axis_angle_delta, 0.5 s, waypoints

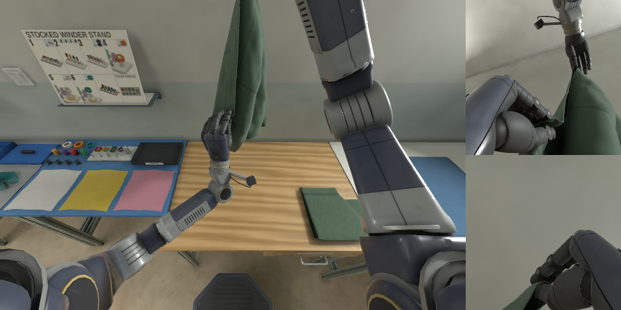R 652 -26 971, 74 6 -67, 67 5 74, 0, tips 14 39 125, 22 48 125, 6 48 126, -12 47 122, -28 49 110. L 528 18 671, 90 -20 37, 31 -29 -91, 0, tips 15 -40 125, 22 -53 126, 3 -50 125, -12 -47 122, -28 -48 110. Base. Head 0 49. Camera 113 0 966, 66 0 -75, 0 -100 0

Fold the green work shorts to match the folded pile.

right position: 0.0 0.0 0.1; gripper: 0.1; thumb: 0.5 3.6 -1.9; index: -0.3 -1.9 -1.0; middle: -0.1 -1.1 -0.7; ring: 0.0 0.0 0.0
left position: -0.1 0.0 -0.1; rotation: -0.14 0.98 0.14 0.1; thumb: 0.5 -3.7 -2.0; index: -0.3 2.3 -1.1; middle: 0.2 0.9 -0.5; ring: 0.0 0.0 0.0
base: 0.0 0.0 0.0
head: -0.1 0.0
